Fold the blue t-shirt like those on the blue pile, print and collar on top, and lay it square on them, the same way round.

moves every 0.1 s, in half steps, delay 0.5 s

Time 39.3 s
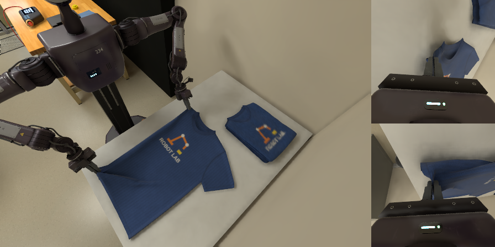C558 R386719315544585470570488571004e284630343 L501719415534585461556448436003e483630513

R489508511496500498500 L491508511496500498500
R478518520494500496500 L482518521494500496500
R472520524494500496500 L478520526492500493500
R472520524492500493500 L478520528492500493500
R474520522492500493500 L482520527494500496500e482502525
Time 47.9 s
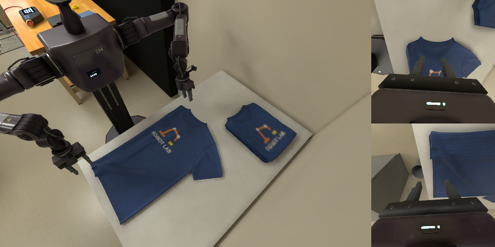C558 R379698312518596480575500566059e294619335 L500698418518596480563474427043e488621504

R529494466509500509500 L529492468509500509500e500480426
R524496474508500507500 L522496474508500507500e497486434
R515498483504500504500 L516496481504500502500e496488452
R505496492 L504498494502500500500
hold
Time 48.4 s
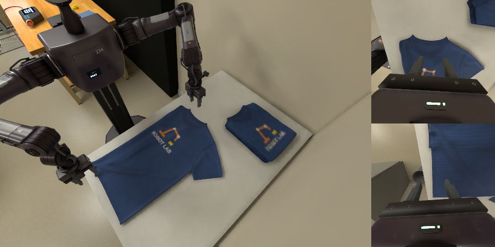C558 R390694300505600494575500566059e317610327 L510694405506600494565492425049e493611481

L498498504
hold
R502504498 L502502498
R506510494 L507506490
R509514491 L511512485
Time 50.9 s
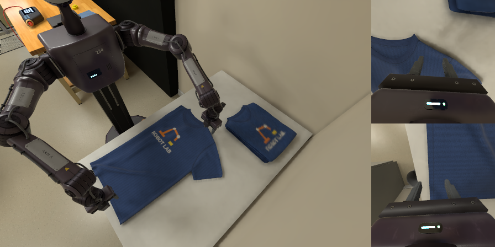C558 R407723281503600503575496566059e351625324 L530722379500600500565500424049e487626436

R498518502 L496520504
R498512502 L496514504
R498506504 L498506504
hold
hold
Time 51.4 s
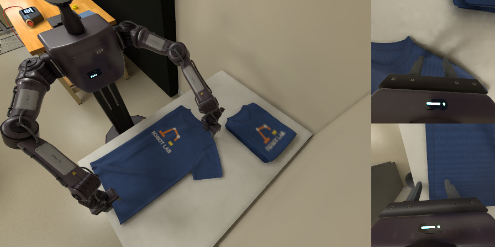C558 R407733281503600503575495566059e353631324 L530732378500600500566500424049e486633434

R500502506500500500496
R502502506500500500491
R503502508
R505502510502500498486 L498504504500500500496
R505502510
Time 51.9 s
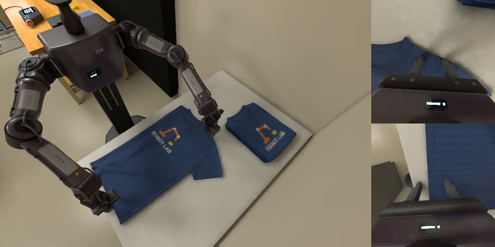C558 R407736281504600503575496566059e355632324 L530735378501600500566499424049e485635432

R503502510502500498492 L498504504500500500490
R505502510
R505502508502500498495 L498504504500500500490
R507502511 L498504504500500500495
R505502510502498498495 L498504504500500500490
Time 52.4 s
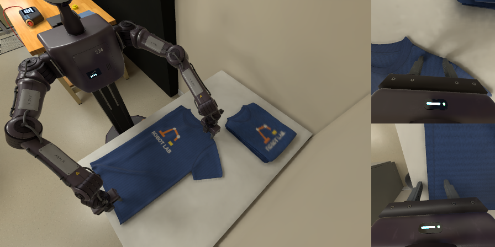C558 R408736281503600502575496566055e355632325 L530735378501600500566500425049e484635432

R505502510
R505502508502500498494 L496504506500500500495
R507502511502500496500
R505502508502500496495 L498504506500500500494
R505502510
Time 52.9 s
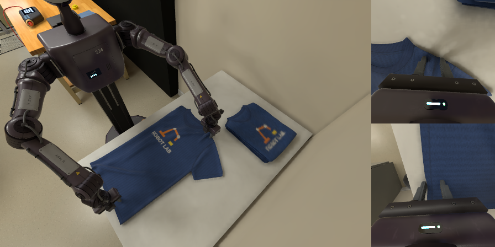C558 R409736282504600504575494566035e355632325 L530735378500600500566500425035e484636431

R505502508502500498495 L498504506500500500495
R507502511504500496500
R505502508504500494492 L498504506500500500492
R505500510504500494492 L498504506500500500492
R503502508504500496495 L498504506500500500495
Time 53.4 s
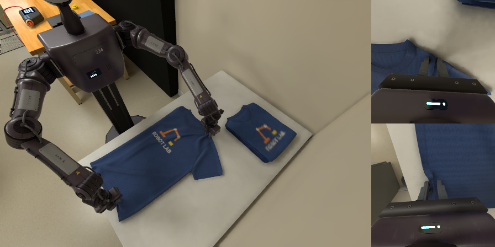C558 R410736283506600505575492566020e354632324 L530735378500600500566500425020e484636432

hold
hold
hold
hold
hold
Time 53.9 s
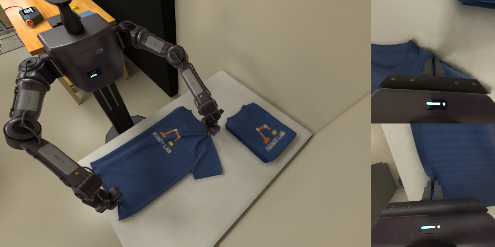C558 R412736284510599508575488566006e354632324 L530735378500600500566500425006e485635432

hold
hold
R498494506 L495496508
R495484510 L493486511
R491474511498500498500 L491474515498500498500
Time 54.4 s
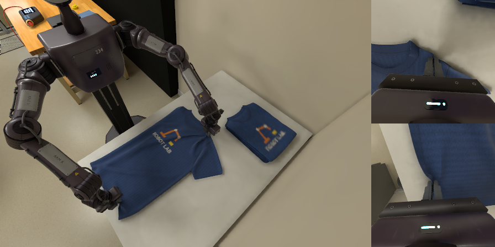C558 R412736285510599509574486565003e354633324 L530735378500600500566500425003e485635432

R487468513 L484466519
R483466515498500498500 L480466523
R481466517 L480468523498500500500
R480470519 L480470525
R480472521498500500500 L480472527500500498500
R480474523498500498500 L480476527
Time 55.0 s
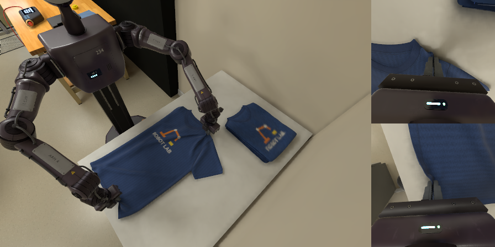C558 R412733286511599509574486566003e350630323 L529733379501600499566499425003e487632437

R478478522e472484500 L480478527
R480482519 L482482525498500500500
R487486515500500500500 L486488519
R493492510 L493494511
L498498504
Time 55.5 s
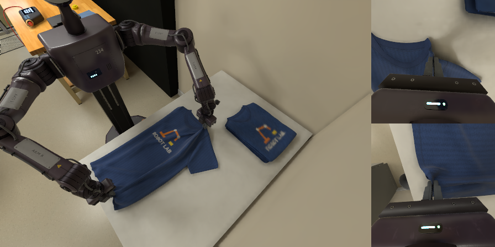C558 R406724291512599507574487566003e339625322 L523724386503600498565497424003e492625449

R498500502
hold
hold
hold
L498498504
